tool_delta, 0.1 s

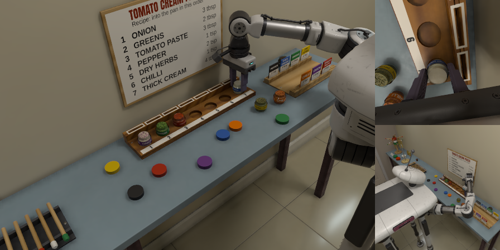R 131 617 960, 0 100 0, -61 1 79, 40. Base. Camera 1379, -5 63 77, 100 8 0

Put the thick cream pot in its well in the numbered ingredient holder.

R500500506499500500515 B500500500
